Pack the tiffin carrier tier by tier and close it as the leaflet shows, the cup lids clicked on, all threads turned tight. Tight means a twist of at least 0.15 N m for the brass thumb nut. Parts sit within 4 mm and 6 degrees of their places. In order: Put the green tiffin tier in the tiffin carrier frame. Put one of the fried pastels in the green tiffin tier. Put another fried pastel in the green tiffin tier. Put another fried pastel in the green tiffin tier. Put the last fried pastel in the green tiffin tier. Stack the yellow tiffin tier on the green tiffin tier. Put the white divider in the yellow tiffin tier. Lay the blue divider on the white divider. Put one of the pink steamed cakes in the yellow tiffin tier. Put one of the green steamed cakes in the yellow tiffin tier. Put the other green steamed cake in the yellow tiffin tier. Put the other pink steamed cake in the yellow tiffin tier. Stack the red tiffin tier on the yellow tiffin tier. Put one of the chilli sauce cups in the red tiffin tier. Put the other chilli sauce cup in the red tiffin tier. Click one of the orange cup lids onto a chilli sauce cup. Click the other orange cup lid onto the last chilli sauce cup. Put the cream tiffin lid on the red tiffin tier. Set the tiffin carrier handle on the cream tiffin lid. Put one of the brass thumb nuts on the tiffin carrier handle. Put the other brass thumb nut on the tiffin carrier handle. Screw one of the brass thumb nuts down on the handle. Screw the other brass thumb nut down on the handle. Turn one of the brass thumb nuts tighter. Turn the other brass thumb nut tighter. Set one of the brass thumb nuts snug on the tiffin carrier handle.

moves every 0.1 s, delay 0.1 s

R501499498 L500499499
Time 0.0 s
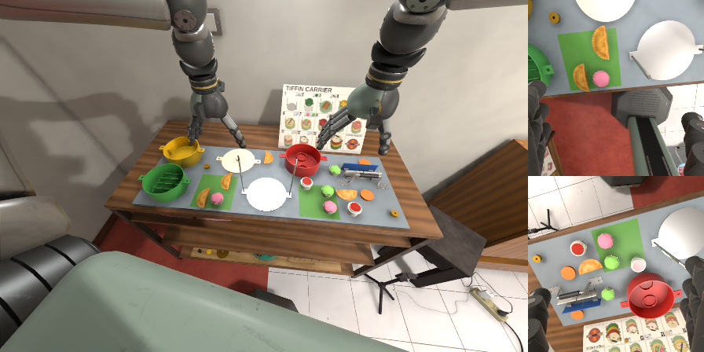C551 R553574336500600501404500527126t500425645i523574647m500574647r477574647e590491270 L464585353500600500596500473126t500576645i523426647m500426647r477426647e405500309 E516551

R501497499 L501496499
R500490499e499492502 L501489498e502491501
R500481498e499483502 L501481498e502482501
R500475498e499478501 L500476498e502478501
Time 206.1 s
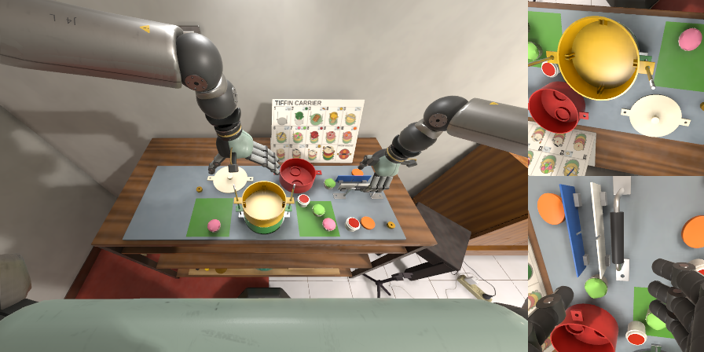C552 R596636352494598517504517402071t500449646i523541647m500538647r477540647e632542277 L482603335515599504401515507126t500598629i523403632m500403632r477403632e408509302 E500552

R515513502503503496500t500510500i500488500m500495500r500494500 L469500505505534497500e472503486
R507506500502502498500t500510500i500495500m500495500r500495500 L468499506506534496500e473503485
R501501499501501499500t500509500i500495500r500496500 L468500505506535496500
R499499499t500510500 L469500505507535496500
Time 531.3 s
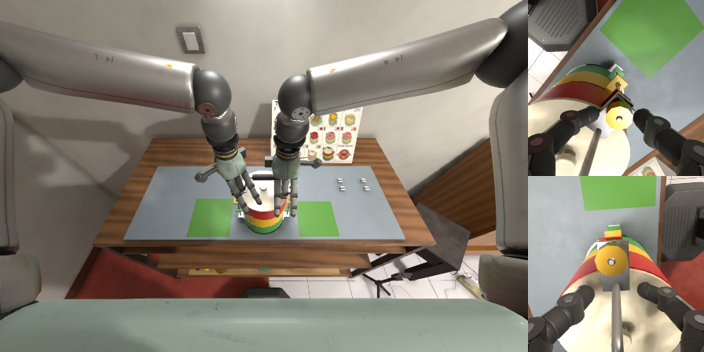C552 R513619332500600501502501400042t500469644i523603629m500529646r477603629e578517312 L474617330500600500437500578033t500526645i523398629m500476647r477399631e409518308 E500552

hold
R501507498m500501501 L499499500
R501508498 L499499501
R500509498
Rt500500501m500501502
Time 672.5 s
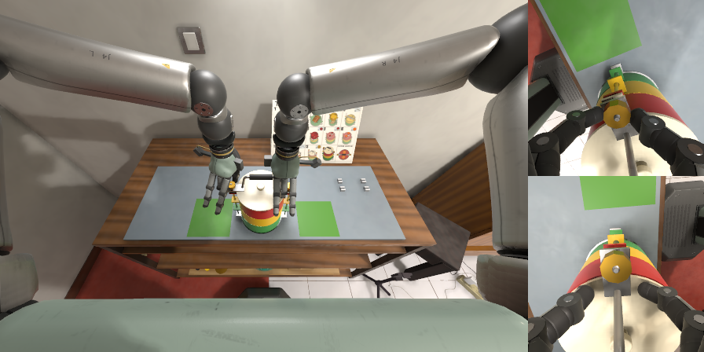C552 R512619333500600501501501400043t500469645i523603629m500529646r477602629e579520313 L472617332500600500544500590022t500521645i523401633m500482646r477398629e409515307 E500552

Li500506504r500506505
Li500506504r500506505
Li500506504r500507505
Rm500504503 Li500507504
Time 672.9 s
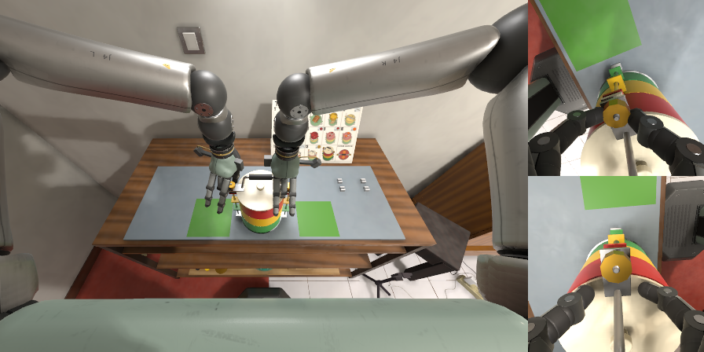C552 R512619333499600501501501400042t500469645i523603629m500529646r477602629e579520313 L472617332500600500544500590019t500520644i523408638m500483646r477405636e409515307 E500552

hold
Li500506503r500504502
Li500506503r500505503
hold
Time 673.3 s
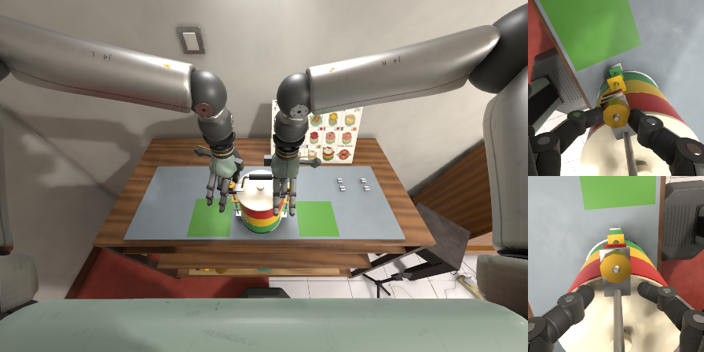C552 R512619333499600501501501400042t500469645i523603629m500529647r477602629e579520313 L472617332500600500544500590019t500520644i523416642m500483646r477413641e409515307 E500552

Rm500504502 Li500505502r500505502
L499499500500501500500
L499499500500504500500
L499499500501506500500i500501501r500504502
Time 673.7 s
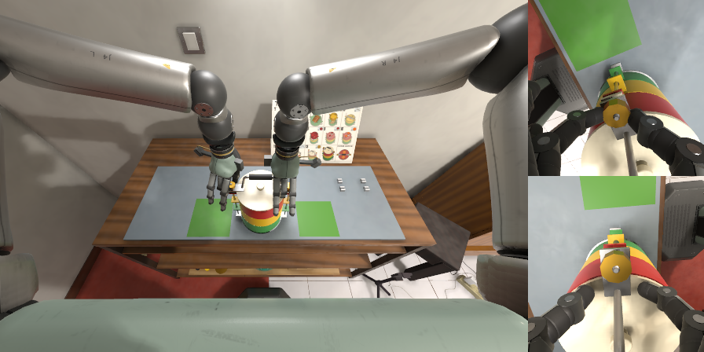C552 R512619333499600501501501400042t500469645i523603629m500529647r477602629e579520313 L472617332500600500545500589019t500520644i523422645m500483646r477419643e409515307 E500552

L499499500501507500500
L499499500500507500500
L499499500500507501500
L498499501500506501500
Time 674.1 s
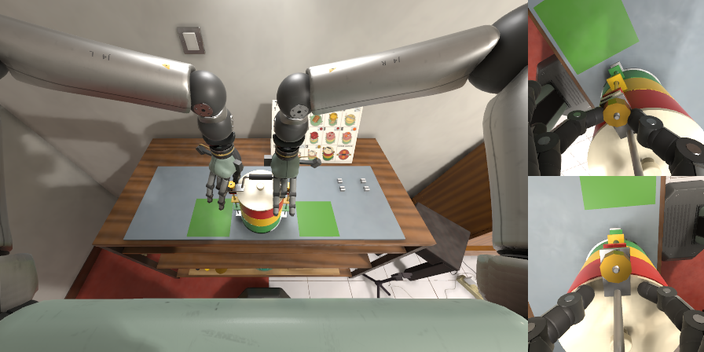C552 R512619333499600501500501400042t500469645i523603629m500529647r477602629e579520313 L472617332501600500554500584019t500519644i523422645m500483646r477422645e409515307 E500552

L498499501500505500500
L498499501500504500500
hold
hold
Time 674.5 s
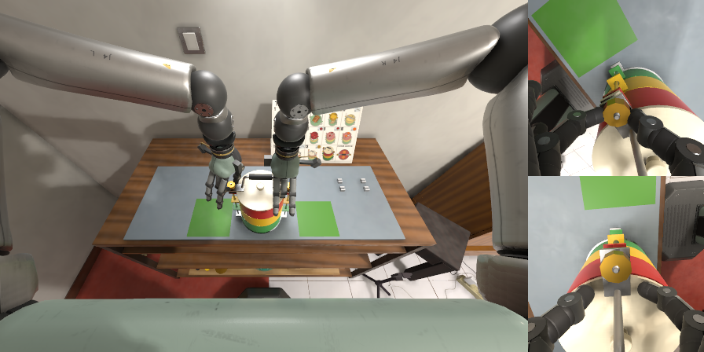C552 R512619333499600501500501400042t500469645i523603629m500529647r477602629e579520314 L472617332500600500559500580019t500519644i523422645m500483646r477422645e409514307 E500552

L500500500500500500500
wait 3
Lt500477490m500533482
Lt500490497m500515495
Lt500501500m500500501
Lm500499500
hold
L500500500t500500499m500500499
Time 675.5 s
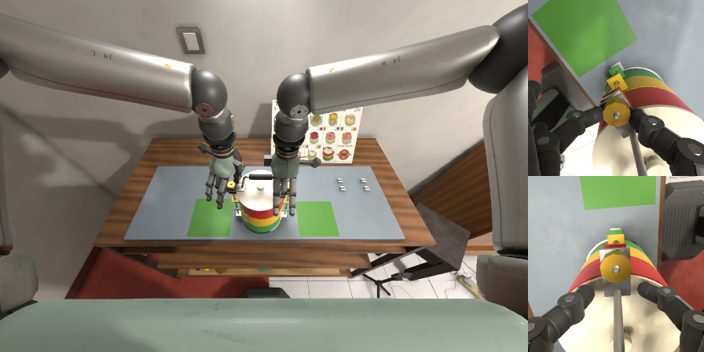C552 R512619333500600501500501400042t500469645i523603629m500529647r477602629e579520314 L472617332500600500559500580023t500521645i523422645m500481646r477422645e409514307 E500552

Rm500504501 Lt500501499m500499499
Lt500503499m500498499
hold
Rm500504502 Lt500502500m500499500
Lt500501501i500490495m500499501r500490495
L500500500500498500500t500501501i500486492m500498501r500485491
L499499500501495500500i500486492r500484491
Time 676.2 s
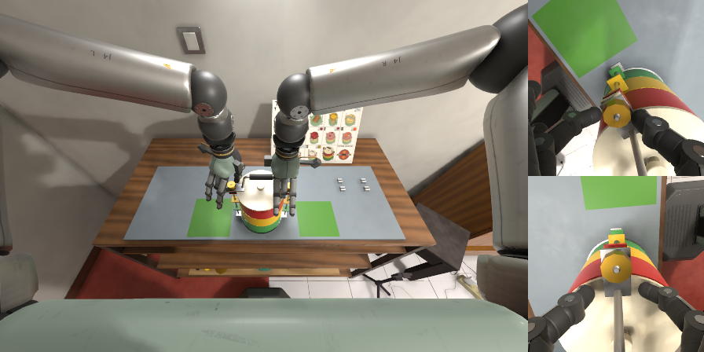C552 R512619333500600501500501400043t500470645i523603629m500530646r477602629e579520313 L472617332500600500560500580028t500524644i523420645m500478646r477421645e409514307 E500552

L499499500501486500500i500487491r500487491
Rm500503502 L500500500500477500500i500488491r500489492
Rt500499500 L501500500500471500500i500491493r500495496
L501500501500469500500r500493494
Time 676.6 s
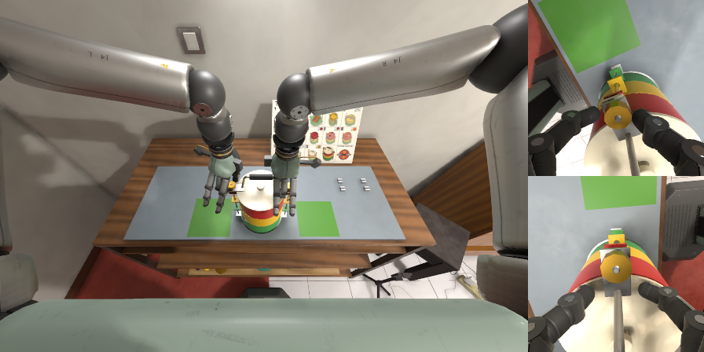C552 R512619333500600501500501400042t500470645i523603629m500530646r477602629e579520313 L472617332500600500542500591030t500525645i523403634m500477646r477404635e408516307 E500552

L501500500500477500500i500498498r500496496
Li500499499
Rt500499501m500503503 Li500499499
hold
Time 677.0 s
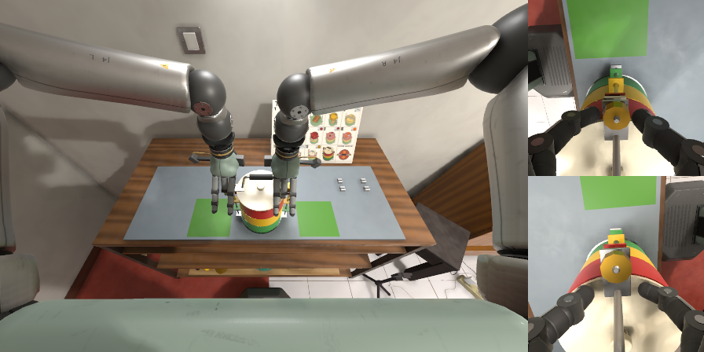C552 R512619333500600501500501400043t500469644i523603629m500529646r477602629e579520313 L472617332500600500511500599030t500525645i523399631m500477646r477398630e408518308 E500552

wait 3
Rt500500501 Lt500496500m500504500
hold
Lt500496500m500504500
Rm500504502 Lt500496500m500504500
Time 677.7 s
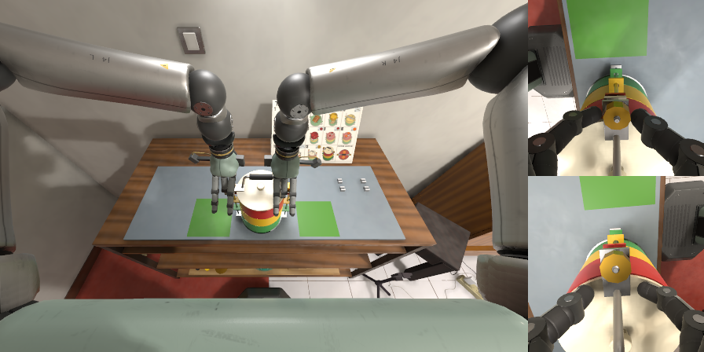C552 R512619333500600501500501400042t500469645i523603629m500529647r477602629e579520313 L472617332500600500512500599026t500523645i523399631m500479646r477398629e408518308 E500552

Lt500501500m500504500
Lt500498499m500504499
Lt500487495i500501500m500519492r500503503
Lt500476490i500504503m500532483r500506505
Lt500472487i500506505m500538478r500506505
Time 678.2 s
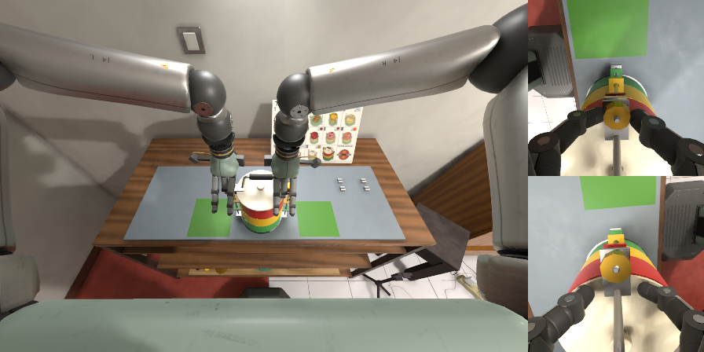C552 R512619333500600501500501400042t500469645i523603629m500529647r477602629e579520313 L472617332500600500512500599020t500521644i523401632m500483646r477399630e408518308 E500552

Li500506504m500537478r500506505
Li500504503m500538478r500506505
Li500503502r500507505
Lr500507505
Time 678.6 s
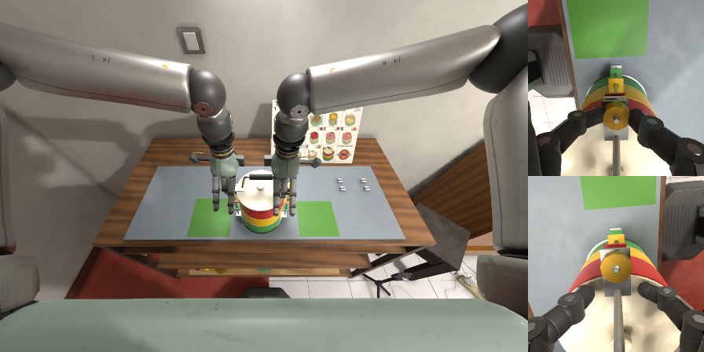C552 R512619333500600501500501400042t500469645i523603629m500529647r477602629e579520313 L472618332500600500512500599019t500520644i523410640m500483646r477406636e408518308 E500552

Lr500507504
Li500499499r500507504
hold
Rt500499500 Li500498499r500506503
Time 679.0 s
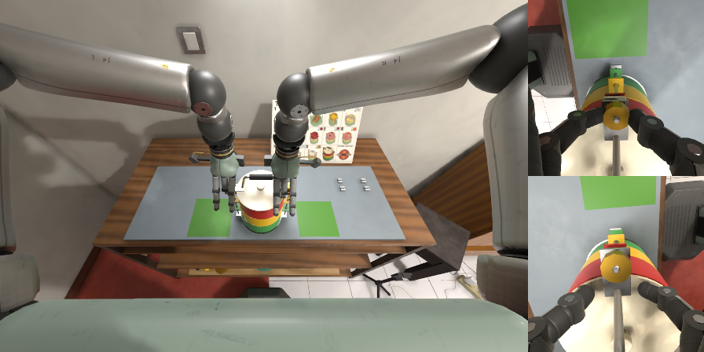C552 R512619333500600501500501400042t500469645i523603629m500529647r477602629e579520313 L472618332500600500512500599019t500520644i523414642m500483646r477414641e408518308 E500552

hold
Lr500505502
L501499500500502500500
L500499500500505500500r500503501
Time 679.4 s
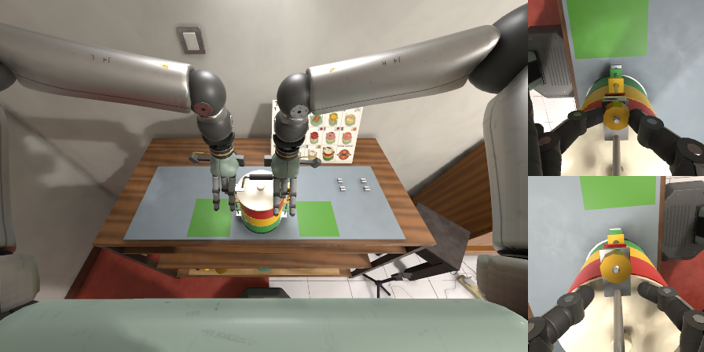C552 R512619333500600500500500400042t500469645i523603629m500529647r477602629e579520313 L472618332500600500512500599019t500520644i523412641m500483646r477420644e408518308 E500552

Rm500504502 L500499499500507500500
L501499499500507500500e503496499
L501499500500506501500
L501499499500506501500
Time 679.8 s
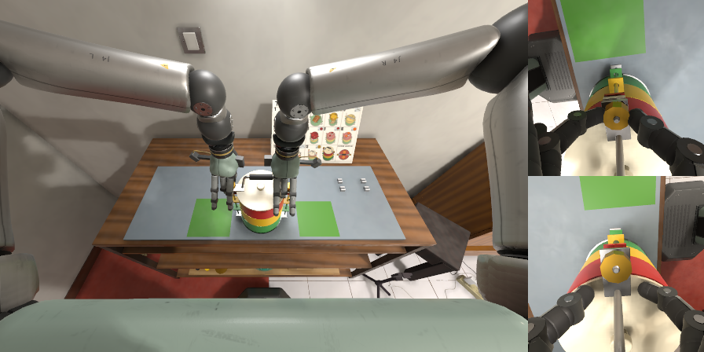C552 R512618333500600500500500400043t500469645i523603629m500529646r477602629e579520313 L472617332500600500521500598019t500520644i523412641m500483646r477422645e408517307 E500552

Rt500500501 L501499499500505500500
L501500500500498500500
hold
hold
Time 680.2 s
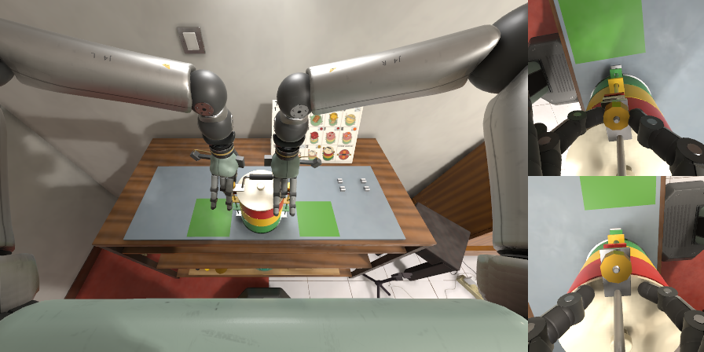C552 R512618333500600501500501400042t500469645i523603629m500529646r477602629e579520313 L472617332500600500522500598019t500520644i523412641m500483646r477422645e409516307 E500552

hold
hold
L500499500500503500500
L500499500500506500500
Rm500503502
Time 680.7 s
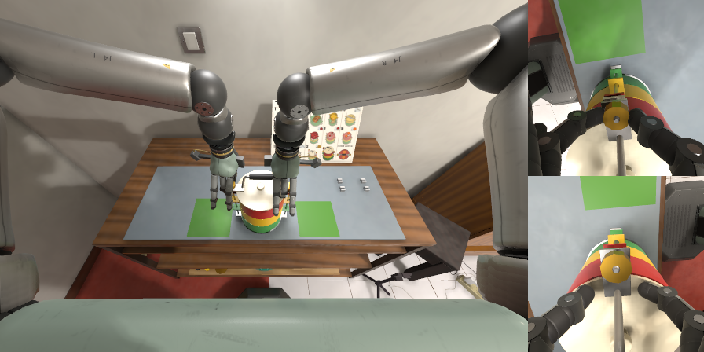C552 R512618333500600501500501400042t500469645i523603629m500529646r477602629e579520313 L472617332500600500524500597019t500520644i523412641m500483646r477422645e409516308 E500552

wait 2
L501500499
Rt500498500m500505502 Lt500480491m500530485
Rt500497500m500506502 Lt500493498i500499500m500511497
Lt500501500m500500501
Rt500496501 Lm500499500
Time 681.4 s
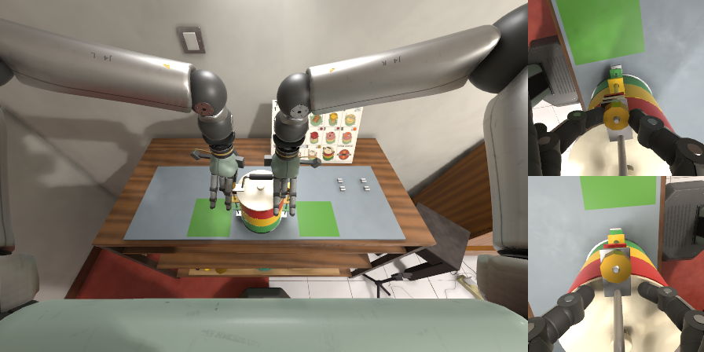C552 R512619333500600501500501400043t500469645i523603629m500529646r477602629e579520313 L472617332500600500526500596020t500520644i523412641m500483646r477422645e409516307 E500552

Rm500507502 L501500500500501500500
Rt500496501 Lt500500499i500501501m500500499
Rm500508502 Lt500502499i500502502m500498499
Rt500495501 Lt500507500i500496497m500493500r500492496
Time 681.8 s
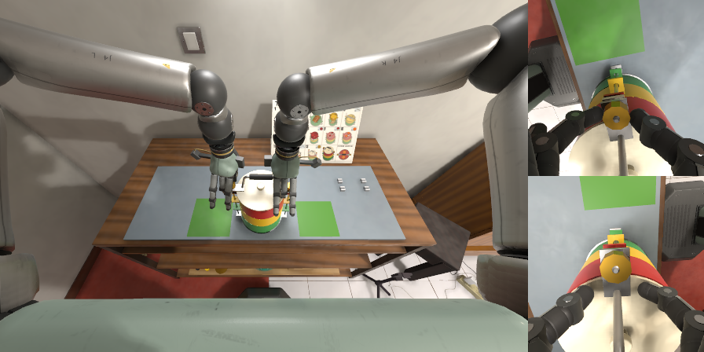C552 R512619333500600501500501400043t500469644i523603629m500529646r477602629e579520313 L472617332500600500527500596024t500522644i523412640m500480646r477422645e409516308 E500552

Rm500509502 Lt500511500i500492494m500489500r500484491
Rm500509503 Lt500507501i500491494m500492501r500483491
Rt500494502 Li500490492r500487492
Rm500510503 Li500492493m500499500r500490492
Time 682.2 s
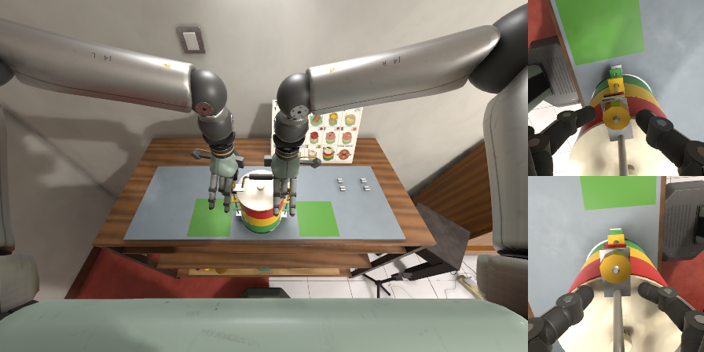C552 R512619333500600501500501400043t500469644i523603629m500529646r477602629e579520313 L472617332500600500527500596040t500530644i523406636m500472646r477409638e409516308 E500552

Lr500493494
Rm500511503 Li500496497
R503509498t500493502 L500499500
R503505498m500512503 L500495500
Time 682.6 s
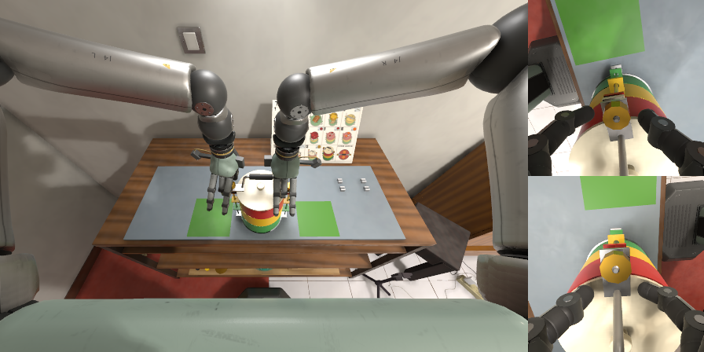C552 R512619333500600501500501400043t500469645i523603629m500529646r477602629e579520313 L472617332500600500527500596042t500531645i523398630m500471646r477399630e409516308 E500552

R503499498t500493501 L501489499r500499499
R503491497 L504483498
R505484497t500500499 L504478496
R515479497t500503499m500496498 L492477496
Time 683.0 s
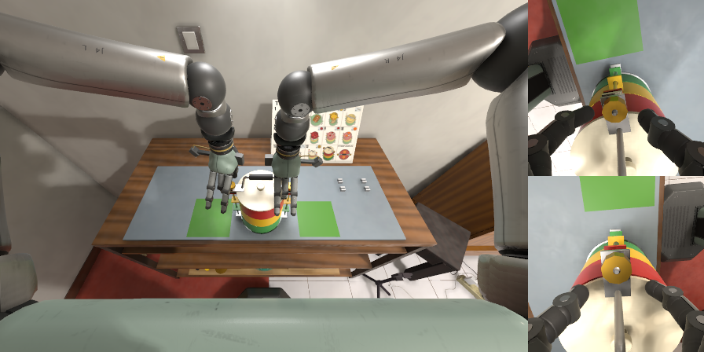C552 R513617332500600500500500400058t500463646i523603629m500539649r477602629e579519312 L472613332500600500527500596042t500531645i523397629m500471646r477398629e408514305 E500552

R527479497t500504499m500492498 L477479497
R534480498m500492498e528486482 L467482498e474492482
R536482499e526481478 L464485499e474494481
R537483499e526484477 L465487500e476496482
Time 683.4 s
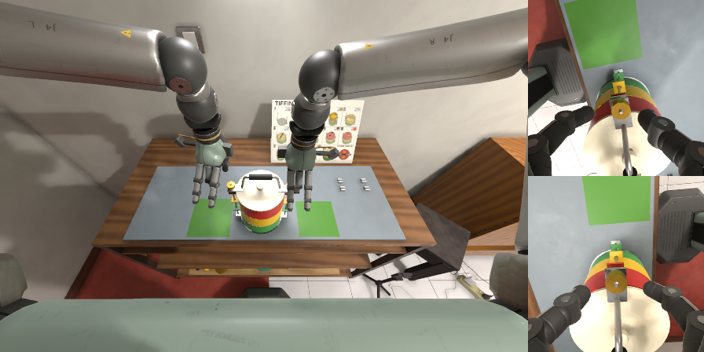C552 R523608332500600500500500400050t500466645i523603629m500534647r477602629e589513306 L464604331500600500527500596042t500531645i523397629m500471646r477397629e400510299 E500552

R538484499t500501500 L469488499e481493482
R538485500 L478491499e489491485
R535487499 L487494499e496492490
R527490499 L495497499
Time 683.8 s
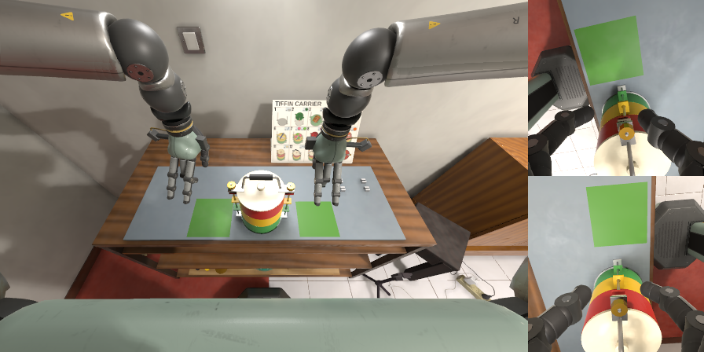C552 R540601332500600500501500400048t500467645i523603629m500532647r477602629e602509296 L451599331500600500527500596042t500531645i523397629m500471646r477397629e392507291 E500552

R516493499
R507497500
R501499500 L499500499
hold
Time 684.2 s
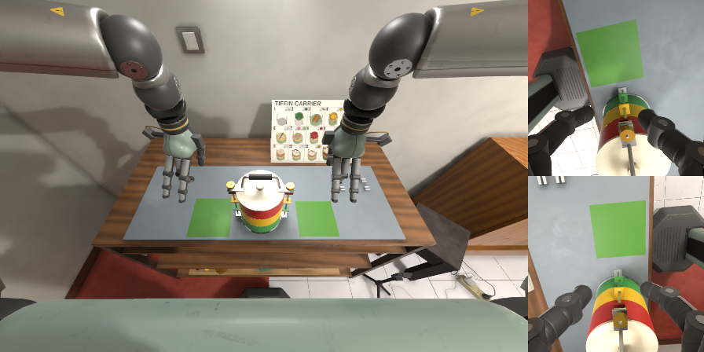C552 R547598332500600500500500400047t500467645i523603629m500532647r477602629e607508292 L449598331500600500527500596042t500531645i523397629m500471646r477397629e391505290 E500552

hold
hold
hold
L500499499
L499499498
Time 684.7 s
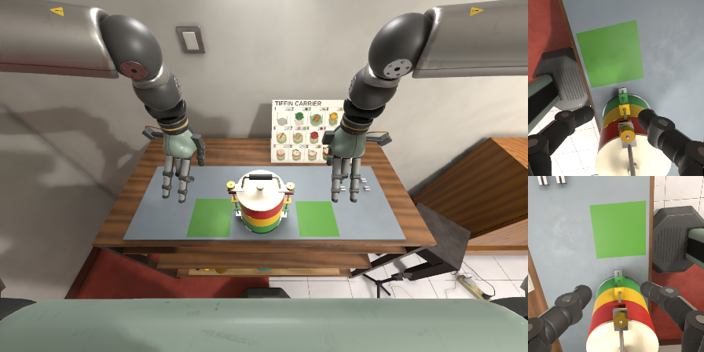C552 R547598332500600500500500400047t500467645i523603629m500532647r477602629e607508292 L449599331500600500527500596042t500531645i523397629m500471646r477397629e391505289 E500552

hold
hold
hold
hold
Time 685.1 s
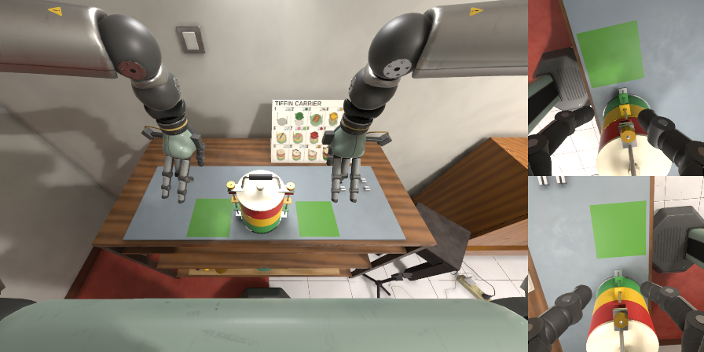C552 R547598332500600500500500400047t500467645i523603629m500532647r477602629e607508292 L449598331500600500527500596042t500531645i523397629m500471646r477397629e391505289 E500552

hold
hold
hold
hold
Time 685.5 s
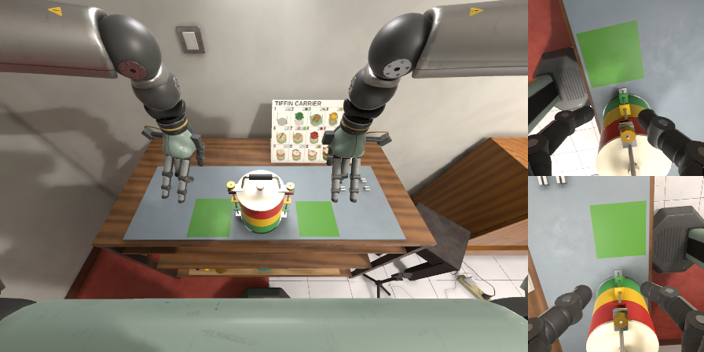C552 R547598332500600500500500400047t500467645i523603629m500532647r477602629e607508292 L449598331500600500527500596042t500531645i523397629m500471646r477397629e391505289 E500552

hold
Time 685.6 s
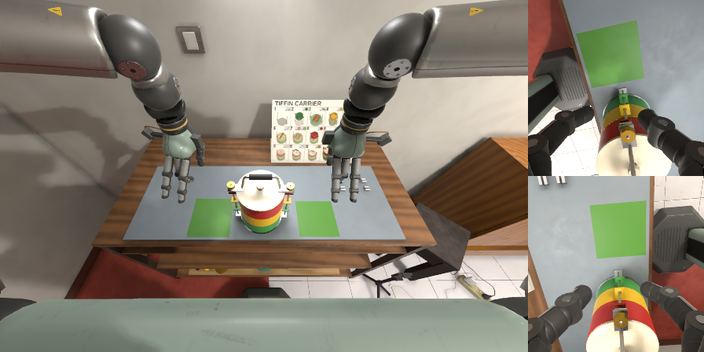C552 R547598332500600500500500400047t500467645i523603629m500532647r477602629e607508292 L449598331500600500527500596042t500531645i523397629m500471646r477397629e391505289 E500552

hold
hold
hold
hold
hold
hold
hold
hold
hold
hold
L500499499
done
